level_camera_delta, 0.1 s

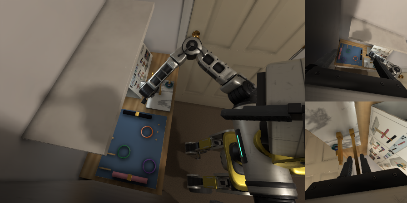R -9 751 531, 14 71 69, -98 0 19, 24. L 98 207 26, -68 67 30, 26 -16 95, 110. Base. Camera 887, -1 88 48, 100 1 0

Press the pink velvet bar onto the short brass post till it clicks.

R498488487499502502532 L500500500 B500500500
